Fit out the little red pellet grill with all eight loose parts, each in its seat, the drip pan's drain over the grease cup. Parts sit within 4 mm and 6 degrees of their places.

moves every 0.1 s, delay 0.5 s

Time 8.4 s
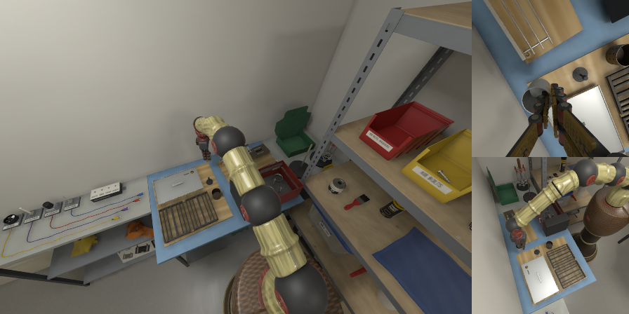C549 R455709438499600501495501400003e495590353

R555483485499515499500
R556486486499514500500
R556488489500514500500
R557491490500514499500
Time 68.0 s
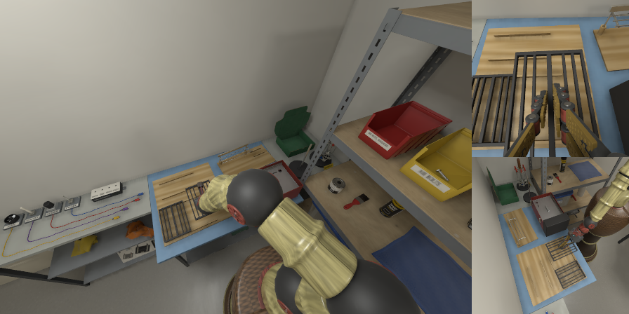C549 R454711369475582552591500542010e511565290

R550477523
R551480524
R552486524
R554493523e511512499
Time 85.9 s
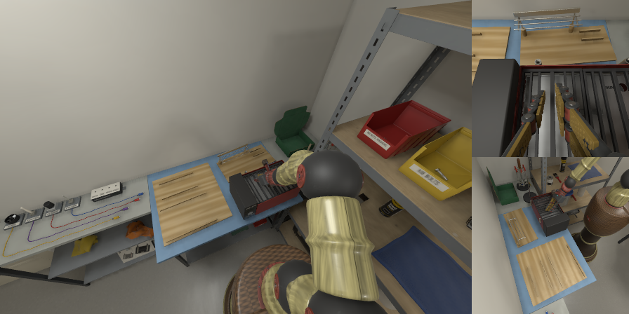C548 R529704396475583550589499546019e541562302

R482491528496481494500
R483492528497481494500
R483492528498481494500
R484493526498481494500
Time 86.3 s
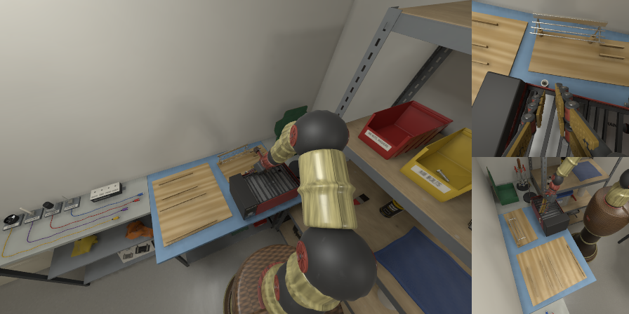C549 R521702407469588535574499567019e540556320

R484492526498481493500
R483493527499481493500
R482493528499481493500
R482495527500481493500
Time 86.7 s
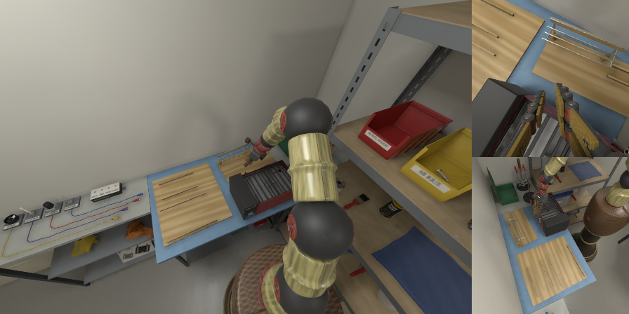C549 R514699418469593521553498585019e536557333

R483496527500481493500
R483499527501480494500
R484501527501481494500
R483505527502481493500
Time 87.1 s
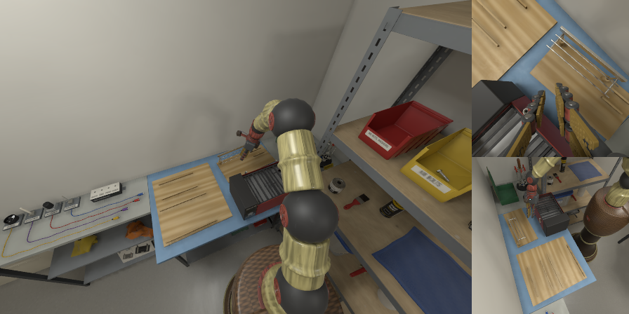C549 R508697429474596510528498596019e532563341

R483506527502481493500
R482508526503481494500
R483510526503481494500
R484517525504483495500
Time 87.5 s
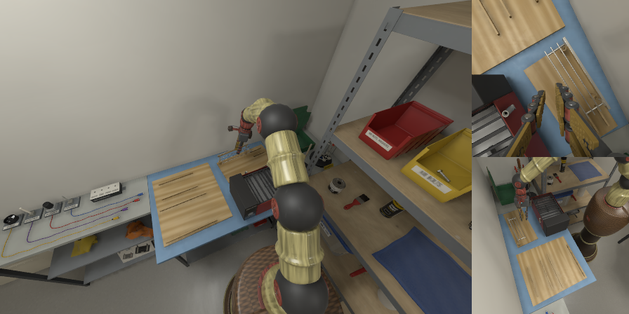C549 R501696441482598503501497600019e526573349

R486523523503486496500
R490524515502492498500
R495520507502496499500
R500511501
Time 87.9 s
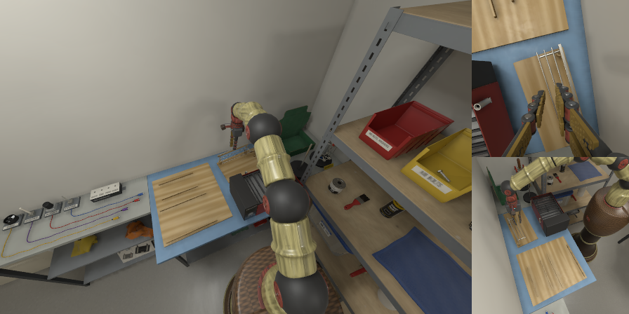C549 R494699452491600501474497596019e519586357

hold
hold
hold
hold
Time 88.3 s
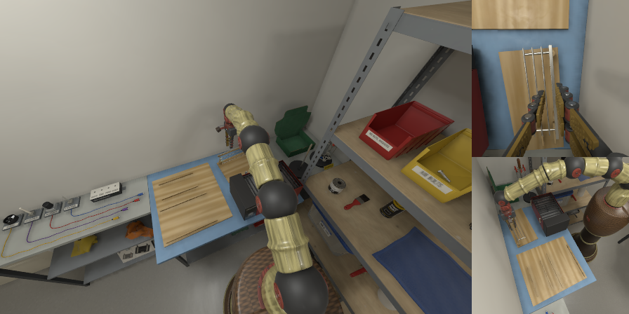C549 R488708462497600502455497589019e514603362

hold
hold
hold
hold
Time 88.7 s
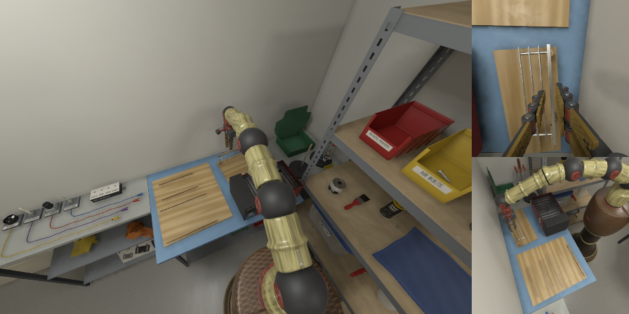C549 R488711463497600504454496589019e513605363

R505505500
R508514503501499499500
R508521504
R505522502500499500481
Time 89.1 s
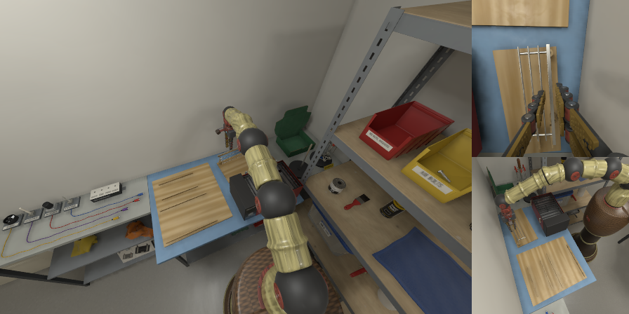C549 R488711463497600504454496589019e513605363

R503519500
R502514497
R500506497501500500500
hold
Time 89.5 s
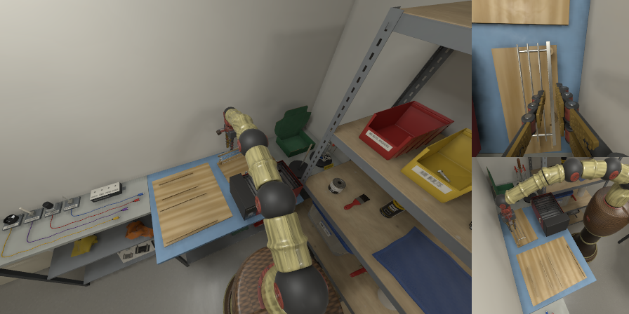C549 R490715464498600504454495588019e514610364

hold
hold
hold
hold
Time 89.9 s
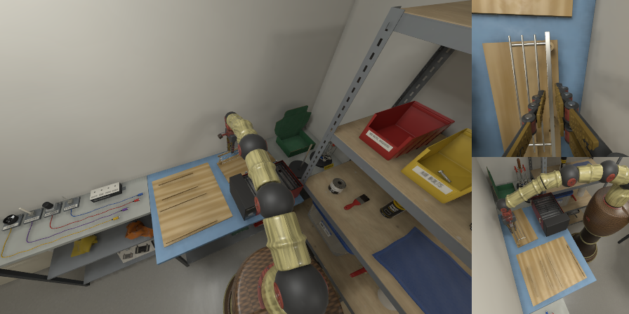C549 R491722464498600504453496588016e514615365

R501489498
R501479498
R501464498
R503456496
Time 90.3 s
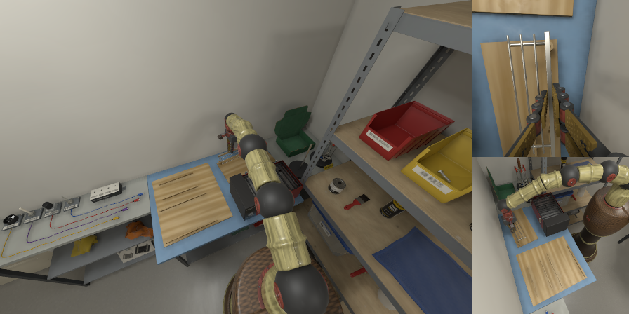C549 R490723464498600504453495588008e514615365

R509449491
R517449485499501500500
R523451479
R526454476498502499500
R529457474
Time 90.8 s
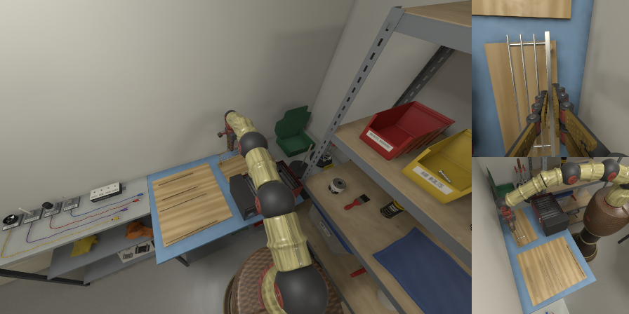C549 R491717464498600504453495588008e514610363

R530459472498502499500
R532463470
R533465469499502499500
R535469467498502499500
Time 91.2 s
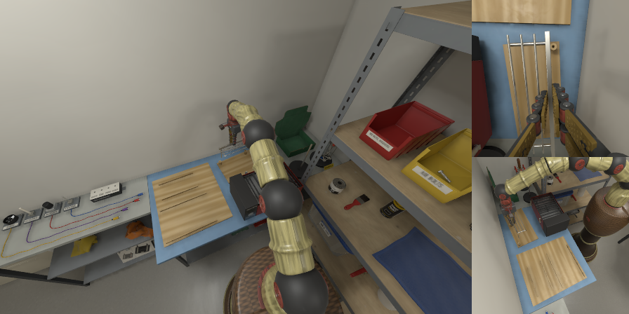C549 R496697459498600505454495589008e518591358

R537473465
R539482464498502499500
R539491464
R534504467
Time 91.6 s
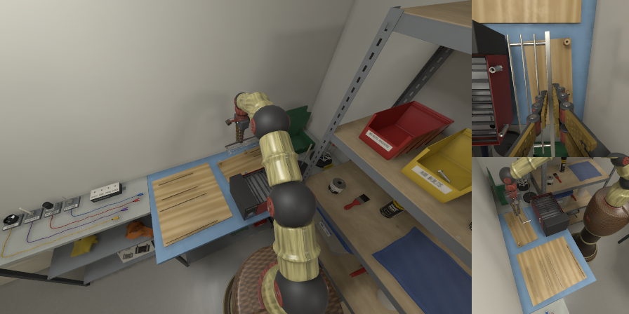C549 R509680447498600503456496590008e525568346

R527513474499501500500
R517518483
R509515492
R502509496
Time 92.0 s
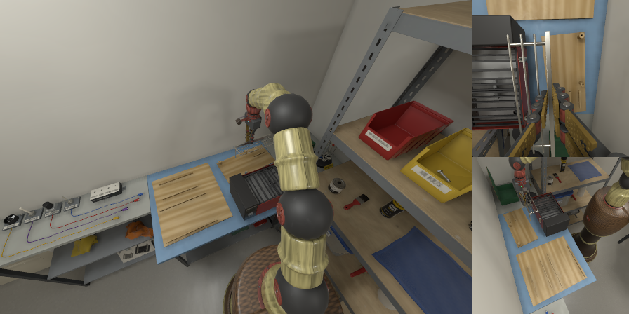C549 R521671435499600502458497591008e530557338

hold
hold
hold
hold
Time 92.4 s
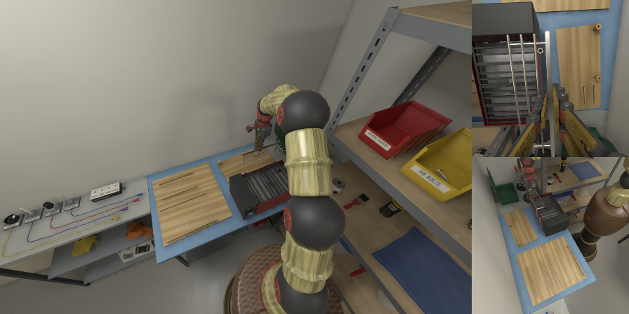C549 R532676425499600501460498591008e535553334

hold
hold
R499497499
hold
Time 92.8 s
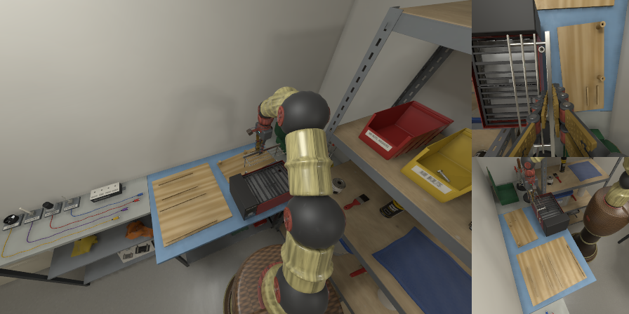C549 R533679424499600501460499591008e536554333

R499497498500500499500
hold
R500498499
R501500497
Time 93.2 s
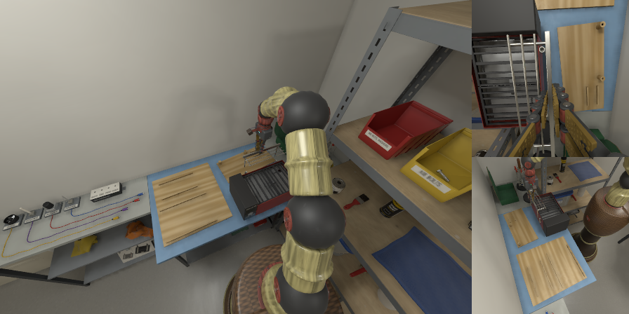C549 R533679424499600501460499591008e536554334

R504504492
R506508488
R507509487
R506508489
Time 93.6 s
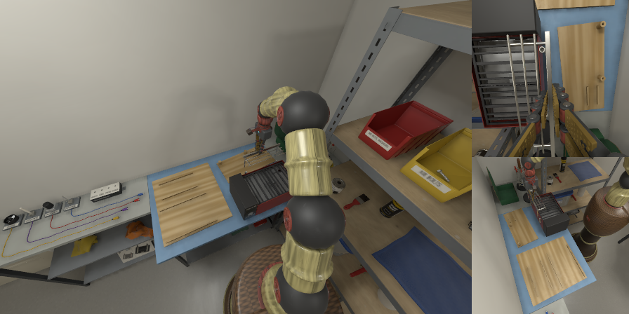C549 R532679424500600501460499591008e535554334

R503507494
R501507497
R500507498
R500506499
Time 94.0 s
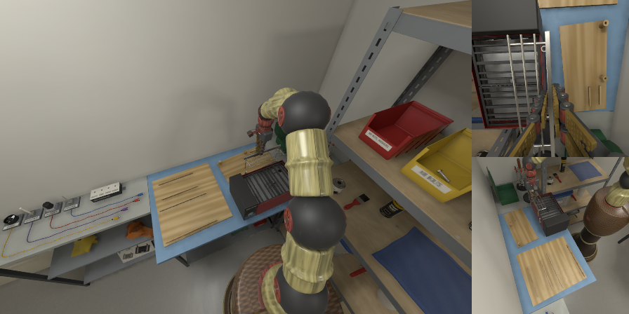C549 R534681422500600501460499591008e536554333

R500507498
R500509498
R500513498
R500514499
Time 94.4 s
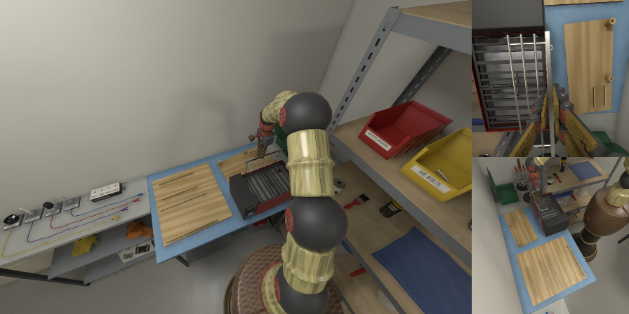C549 R535685420500600501460499591008e536555334

R500514499
R500508499
R500503498
hold
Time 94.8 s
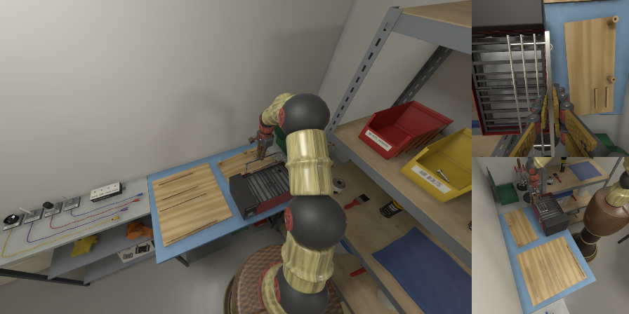C549 R535689420500600501460499591008e537556335

R500498498
hold
R500499499500500500510
hold
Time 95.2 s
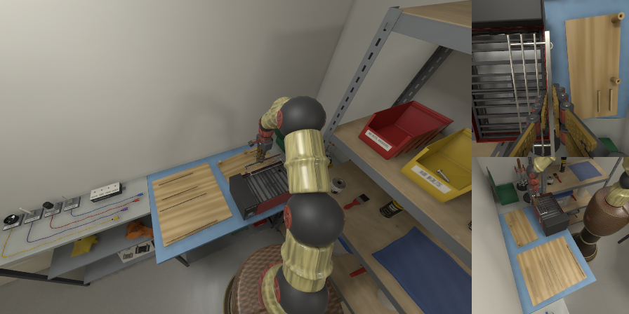C549 R535695420500600501460499591008e537559337

hold
hold
hold
hold
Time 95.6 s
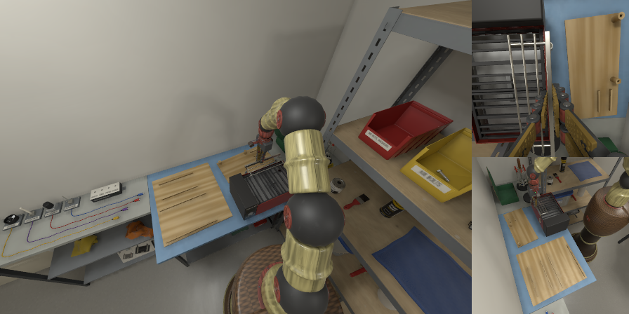C549 R535696420500600501460499591008e536559337

R500498498
hold
R500493498
R500485499
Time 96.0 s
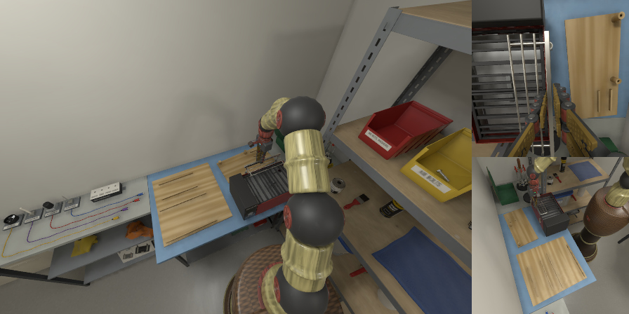C549 R535696420500600501460499591014e536559338

R500473498500501501500
R499464495499502501500
R500457487498505503540
R499453478497508506540
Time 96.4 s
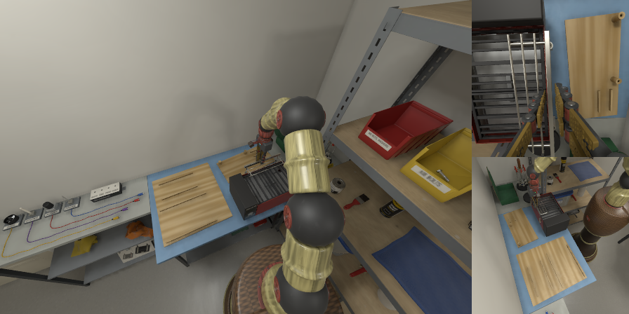C549 R535696419500600501460499591018e536559337

R500454472497510508540
R500459471497509508540
R500468475497507506540
R499476483497504503540
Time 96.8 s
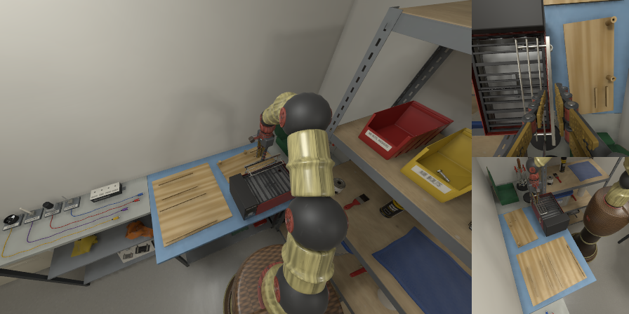C549 R535685418499600500461499592018e537555333

R499485490498502501540
R499494495499501501540
R500498497499500501540
R501498498500500500535
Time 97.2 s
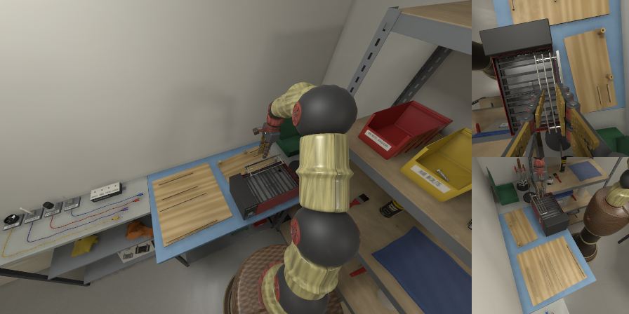C549 R535668408489599498473499596025e539544322

hold
R500498498
hold
hold
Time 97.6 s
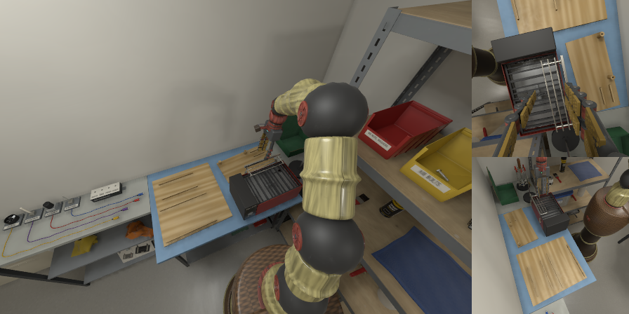C549 R535663405486599497476500597059e540541317

hold
hold
hold
hold
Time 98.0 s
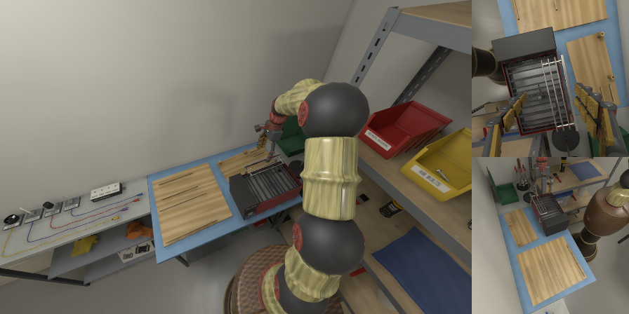C549 R535663405487599497476500597090e540541317

hold
hold
hold
hold
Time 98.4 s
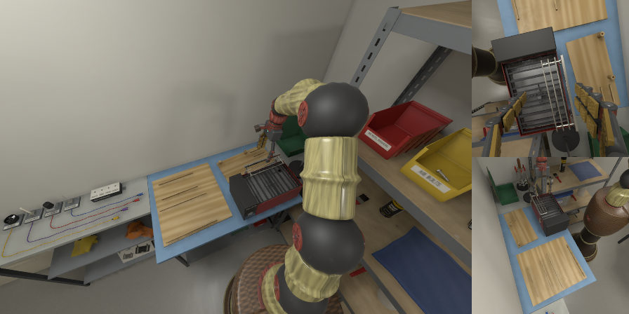C549 R535663405487599497476500597090e540541317

hold
hold
hold
hold
